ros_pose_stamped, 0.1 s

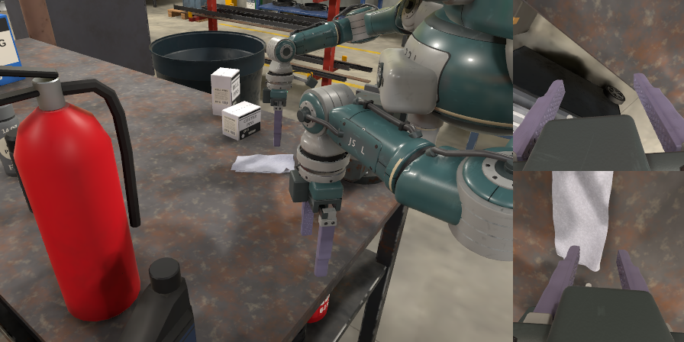R 286 -361 945, 2 12 -99, -22 -97 -12, 42. L 317 134 1011, 0 0 -100, 0 -100 0, 80. Camera 467 591 1440, -11 -84 -53, -99 13 1
right_pose: {position: {x: 0.2856, y: -0.3607, z: 0.9454}, orientation: {x: -0.992, y: 0.112, z: -0.005, w: 0.062}}
right_gripper: {position: 0.0424}
left_pose: {position: {x: 0.3171, y: 0.1344, z: 1.0109}, orientation: {x: 1.000, y: 0.000, z: 0.000, w: 0.000}}
left_gripper: {position: 0.0800}

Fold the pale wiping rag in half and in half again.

right_pose: {position: {x: 0.2705, y: -0.3432, z: 0.9474}, orientation: {x: -0.992, y: 0.129, z: -0.001, w: 0.007}}
left_pose: {position: {x: 0.3170, y: 0.1345, z: 1.0110}, orientation: {x: 1.000, y: 0.000, z: 0.000, w: 0.000}}
